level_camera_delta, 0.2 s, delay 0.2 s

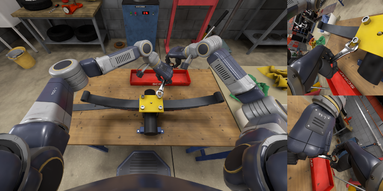R 165 426 505, 5 96 28, -76 -14 64, 21, tips 15 27 124, 24 64 125, 6 62 125, -10 43 56, -22 41 51. L 118 479 416, 13 96 24, -89 1 45, 0, tips 18 -42 106, 19 -53 107, 6 -45 63, -10 -43 56, -22 -42 51. Base. Head 0 56. Camera 644, 0 83 56, 100 0 0

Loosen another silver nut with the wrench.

R472500506500483499485t501511497i499496499m499496498r500500500l500500500 L485500500501484499501t501495497i501504498m500500501r500500500l501500500 B500500500
